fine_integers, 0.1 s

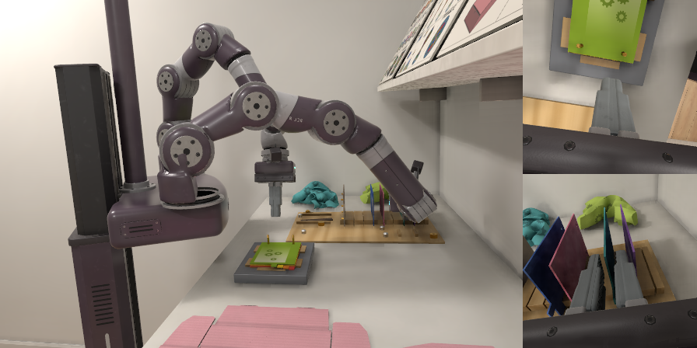R 640 -51 81, 42 89 -18, 90 -43 0, 17. L 265 -84 100, -11 -23 -97, -91 42 0, 0. Base. Camera 13 -1036 356, 22 96 -16, 97 -24 -6
63963,-5055,8095,-16859,-10714,-14080,1658,26524,-8379,9961,15675,-24612,1988,0,0,0,0

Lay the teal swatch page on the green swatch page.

64571,-3720,7761,-16911,-10693,-14102,1658,26497,-8369,9966,15674,-24610,1987,0,18,-3,2
